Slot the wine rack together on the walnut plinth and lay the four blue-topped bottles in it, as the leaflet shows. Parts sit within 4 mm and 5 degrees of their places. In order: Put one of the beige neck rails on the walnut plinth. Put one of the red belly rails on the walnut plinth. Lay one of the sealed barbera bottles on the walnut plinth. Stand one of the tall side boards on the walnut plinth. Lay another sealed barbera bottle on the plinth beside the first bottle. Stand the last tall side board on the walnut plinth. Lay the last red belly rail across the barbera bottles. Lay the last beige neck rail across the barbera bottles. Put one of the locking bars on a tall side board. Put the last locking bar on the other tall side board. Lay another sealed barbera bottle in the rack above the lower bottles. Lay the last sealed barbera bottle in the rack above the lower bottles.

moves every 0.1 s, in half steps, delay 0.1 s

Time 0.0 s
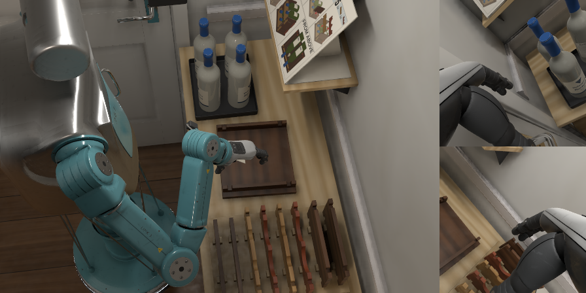C563 R513832402500600500595500530096t515488623i523605624m506606625e473819333 L444833552500600500405500470096t515512623i521394624m504394625e365824524

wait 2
Ri501500500
Ri502500500m501500500
Rm502500500
Rm502500500
hold
Ri501500500
hold
Ri500498501
R506506493t500505501i500491501m500494500 L501506490499498498500t500496501i500505501m500505500
R515514486500502500500t500511501i500486501m500488500 L504516472497492495500
R527526472t500512501i500488500m500488500 L505520462490488491500i500505501m500505500
R538536461500504500500t500513500i500490500m500488500 L502520463484484485500t500497501i500501500m500501500
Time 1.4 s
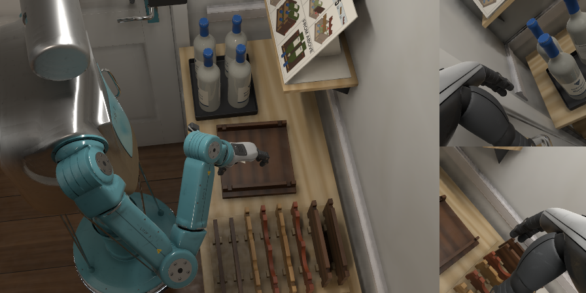C563 R514833400500600500596500530090t515493624i524596626m506600625e472819331 L444835550502600499405501467096t515509624i521399625m504398625e365825521

R544542457500504500500t500512500i500489500m500488500 L500516471478482481500t500490502i500506501m500502500
R544542457501504498500t500512500i500489500m500488500 L500510479477482479500t500497500i500502500m500503500
R537534465501504498500t500512500i500489500m500488500 L500508485477482479500t500492501i500505501
R526522476t500511500i500488500m500488500 L501506488475480478500t500484501i500511501m500507500
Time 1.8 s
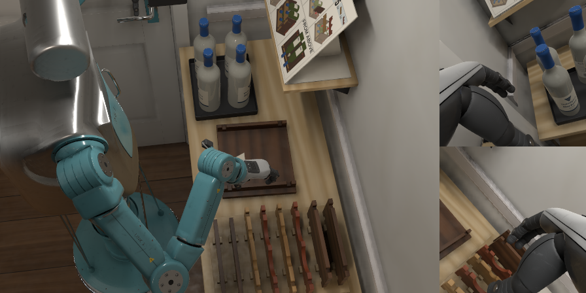C563 R523841392500600500596500527060t515509624i524582626m506585625e467818324 L445838543515598486411507455085t515502626i521404626m504400625e364831510

R512512487500502500500t500510500i500488500m500488500 L503506490477480479500t500499500i500501500m500502500
R504504495t500509500i500494500m500488500 L503504490481480480500t500507499i500495499m500499500
Rt500509500i500495500m500495500 L502504492486484483500
Rt500503500m500496500 L503502497489490488500
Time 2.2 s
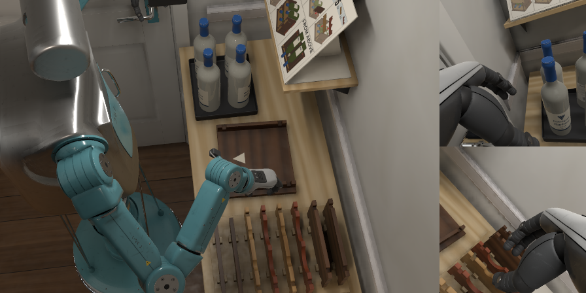C563 R526844388500600500597500526033t515521625i524569626m506570626e466817322 L446839540533590473420512441078t515498626i521406626m504404625e364836499

Rt500504500 L502500499493494494500
Rt500503499i500497499m500497499 Lt500501499
Rt501509498i500495499m500495499 L500500500
Rt500501500i501500500m501500500
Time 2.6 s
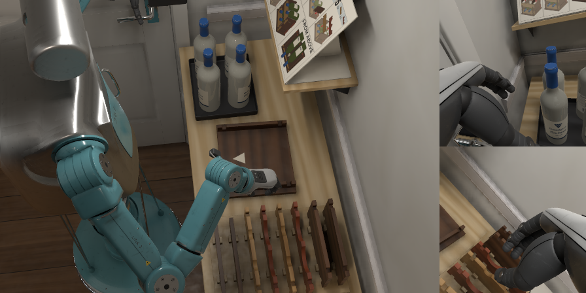C563 R526844388500600500597500526024t515527624i524566626m506566625e466817322 L447839539540587471424513436086t515504625i521402626m504402625e365837495

Ri500502501
Ri500503500 B497495503
Rm500501500 B491484511
B485472520
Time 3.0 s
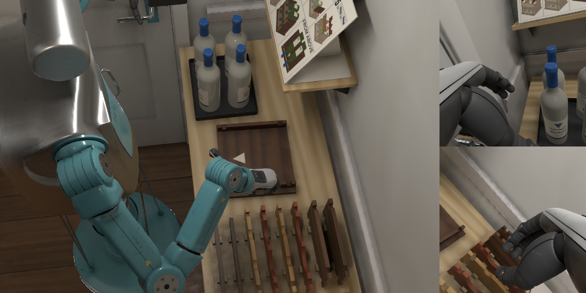C563 R526844388500600500597500526022t515528624i524566626m507565625e466817321 L447839539540587471424513436087t515504624i521402626m504402625e365837494

B481466524
B483469521
B490481513
hold
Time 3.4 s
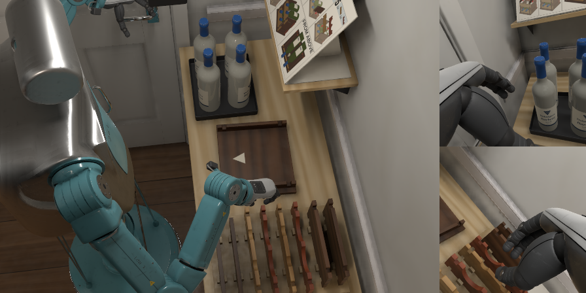C563 R525844380500600500595500532023t515528624i524566625m507566625e469817311 L436838525542587474428514431087t515504624i521402626m504402625e357837477

hold
hold
hold
hold
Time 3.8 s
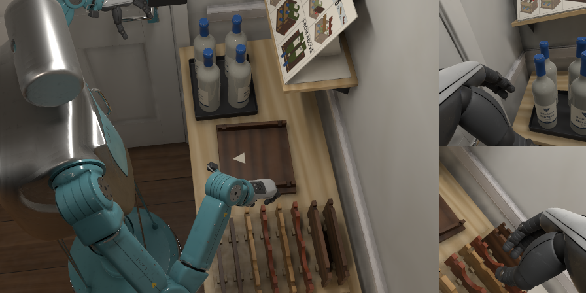C563 R525844381500600500594500533023t515528624i524566625m507566625e470817310 L435839526542587474429513431087t515504624i521402626m504402625e357837475

hold
R501500503
hold
hold
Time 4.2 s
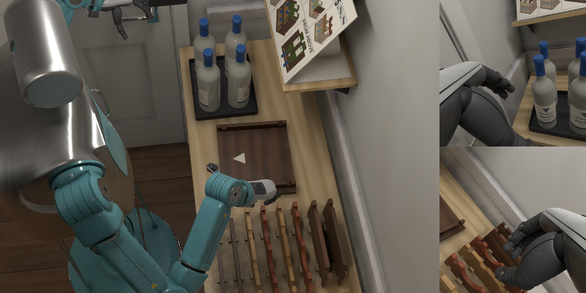C563 R525844381500600500595500533023t515528624i524566625m507566625e470817310 L435839525542587474429513431087t515504624i521402626m504402625e357837475

hold
R500508500e499512502 L500508500e488502504
R500522500e496530505 L500522500e477510511
R500538500e495546507 L500538500e474520512
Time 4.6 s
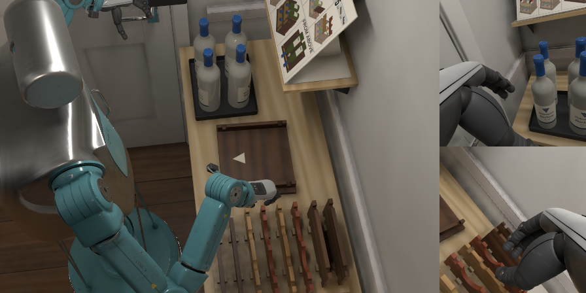C563 R525845380500600500595500533023t515528624i524566625m507566625e470818310 L435839525542587474429513431087t515504624i521402626m504402625e356837475

R500550500e493552506 L500548500e474526507
R500556500e494554504 L500554500e477528504
R500552500e497552503 L500552500e481530506
R500544500e500550504 L500546500e486532508
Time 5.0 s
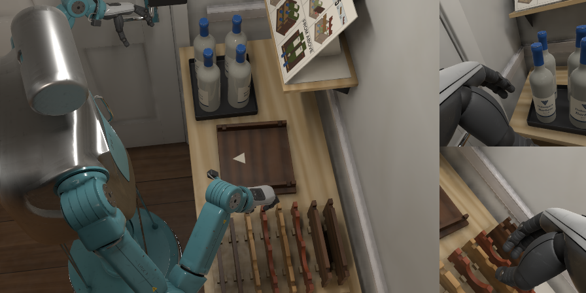C563 R525855380500600500595500533023t515528624i524566625m507566625e468829311 L435849525542587474429513431087t515504624i521402626m504402625e350842477

R500542500e500548504 L500542500e489532507
R500542500e500548504 L500542500e489530507
R500542500e499548504 L500542500e487530506
R500542500e500548504 L500542500e486528508
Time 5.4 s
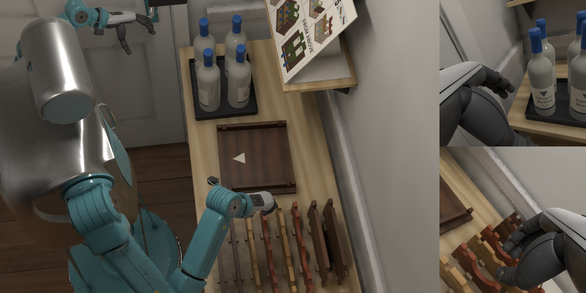C563 R525865380500600500594500533023t515528624i524566625m507566625e468839312 L435859525542587474429513431087t515504624i521402626m504402625e347849478

R500538500e502548505 L500538500e486526510
R500526500e504544506 L500526500e486524514
Re502526505 Le487508512
L500502500
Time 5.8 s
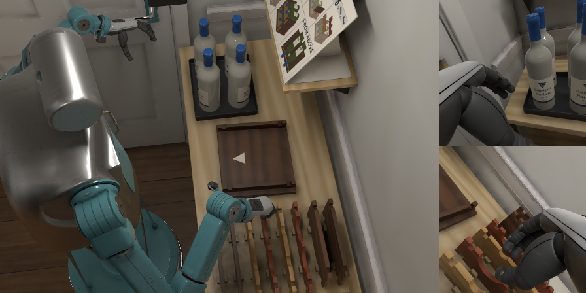C563 R525873380500600500595500533023t515528624i524566625m507566625e469849312 L435867525542587474429513431087t515504624i521402626m504402625e344855480

hold
hold
hold
R510512491500504500500 L507514494497496497500
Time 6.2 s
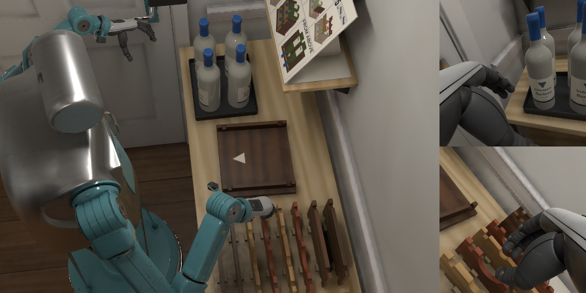C563 R525872380500600500594500533023t515528624i524566625m507566625e469850313 L435867525542587474429513431087t515504624i521402626m504402625e343854481

R523522479500508500500 L513530488492492493500
R541536464500510500500 L522546482488488487500
R554546454501514498500 L529556481485486482500
R560552448501518498500 L536562484484484481500e517518455
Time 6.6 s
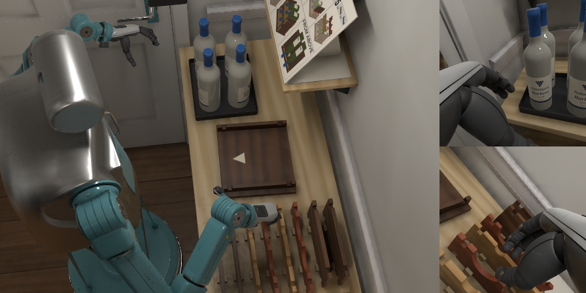C563 R530877376500600500596500528023t515528624i524566625m507566625e467850311 L438873523548583472433513427087t515504624i521402626m504402625e346857475

R563552447501518498500 L540562489482482480500e508508478
R559552450499516497500 L543558499482480480500e506504496
R552548458499514497500 L546550509482480478500e514508507
R540538474501510498500 L548542520482480478500e531518509
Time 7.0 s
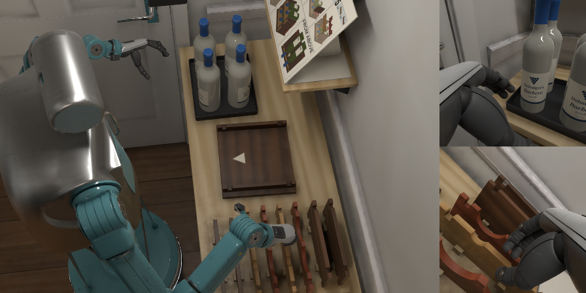C563 R543888365501600500599499516023t515528624i524566625m507566625e466850311 L447885520563571469445512417087t515504624i521402626m504402625e348860469

R525528490 L550534527480480480500e539520515
R511514498 L551522536482482480500e540518524
L552510545482482478500e549520523
L549500550484482481500e555522518
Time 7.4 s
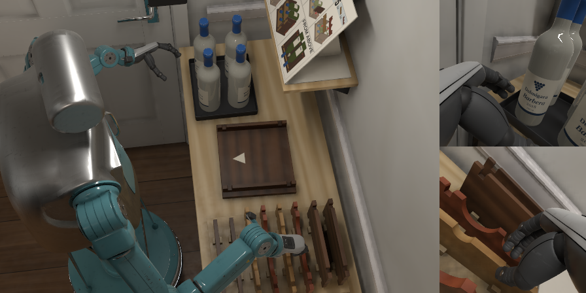C563 R549894361501600500599499512023t515528624i524566625m507566625e467851313 L458892526577556469459507409087t515504624i521402626m504402625e356864473

L543492550485484484500
L532490540490488488500
L520490527494492493500
L510494514497496497500
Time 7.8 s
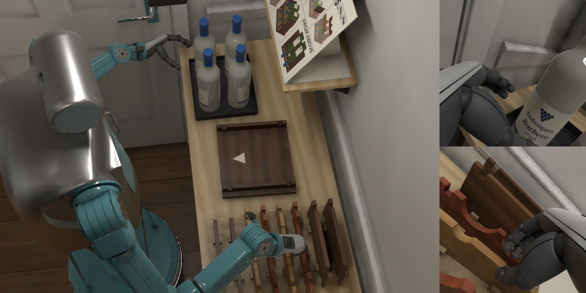C563 R549894361501600500599499512023t515528624i524566625m507566625e467851313 L468890536586542473470501405087t515504624i521402626m504402625e366867477

hold
hold
hold
R500512500
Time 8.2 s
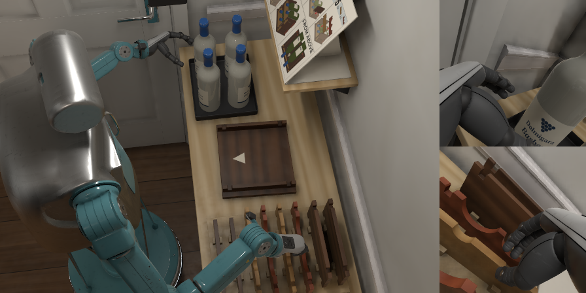C563 R549894361501600500599499512023t515528624i524566625m507566625e467851313 L469889538588541474471500404087t515504624i521402626m504402625e368868477

R500524500
R500534500
R500534500t500503500i500498500m500497500
R501530498t500505500i500496500m500495500
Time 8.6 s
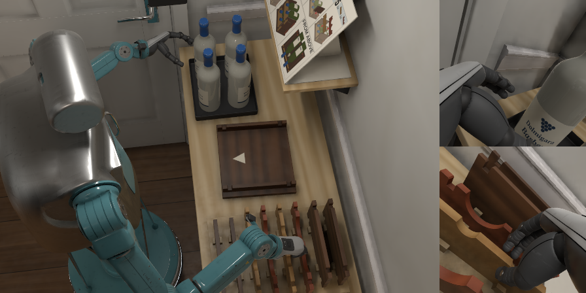C563 R549899361501600500599499512023t515528624i524566625m507566625e466853314 L469889538588541474471500404087t515504624i521402626m504402625e368868477

R500522500t500505500
R500512500t500505500i500496500m500495500
Rt500504500i500496500m500495500
Rt500504500i500496500m500495500
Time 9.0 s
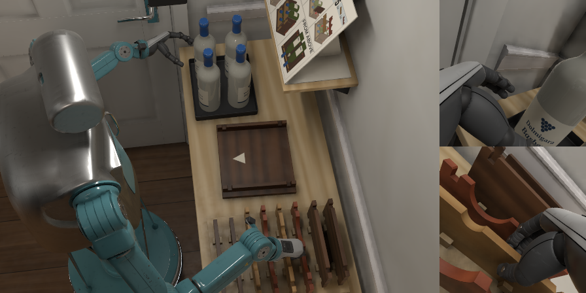C563 R549903361501600500599499512012t515534624i524561625m507560625e465854315 L469889538588541474471500404087t515504624i521402626m504402625e368868477

Rt500499500i500496500m499500500
Ri500496500
Rt500503499i499500500m500498499
Rt500509497i499499499m500495498
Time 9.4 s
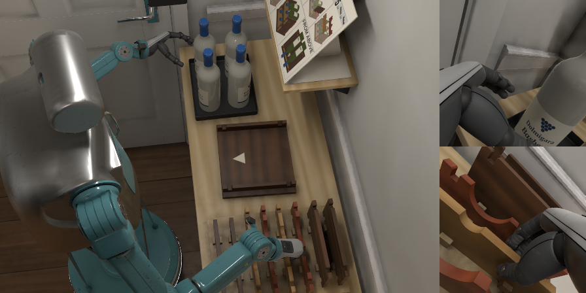C563 R549903361501600500599499512011t515533625i524558626m506559626e465854315 L469889538588541474471500404087t515504624i521402626m504402625e368868477

R500498500t501514496i499497498m500493497
R500488500t501514496i499495498
R502476501t501512496m499493497
R502472501
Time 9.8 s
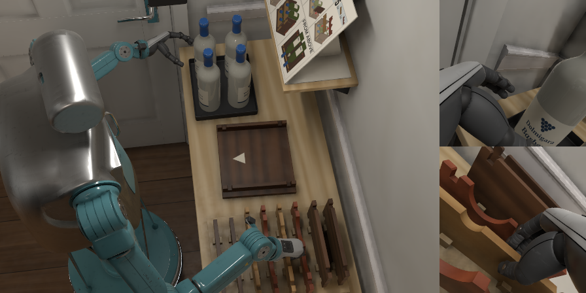C563 R549902361501600500599499512008t516536624i523559625m507558625e465854315 L469889538588541474471500404087t515504624i521402626m504402625e368868477

R500474500
hold
R500494500
hold
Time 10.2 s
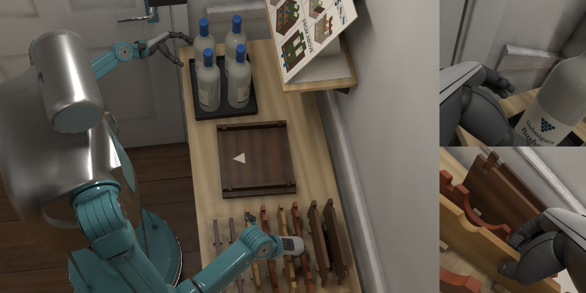C563 R549898361501600500599499512008t516536624i523559625m506558625e466853314 L469889538588541474471500404087t515504624i521402626m504402625e368868477

hold
R495482509
R489464519503500499500
R480446535
R473436550504500500500
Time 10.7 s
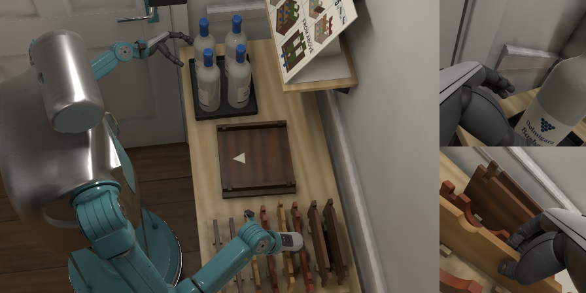C563 R547893364502600501599498512008t516536624i523559625m506558625e466852314 L469889538588541474471500404087t515504624i521402626m504402625e368868477

R468434563506500500500
R460442573506500500500
R457454582t500511497
R455466586503500499500
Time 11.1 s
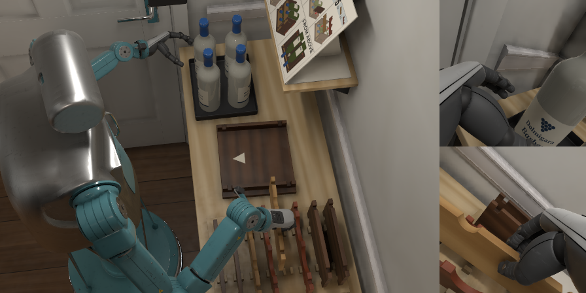C563 R540880378503600505599497511008t516536624i523559625m506558625e469854318 L469889538588541474471500404087t515504624i521402626m504402625e368868477

R454480590504500500500
R453490591
R453496591
R452498593502500501500e504514570
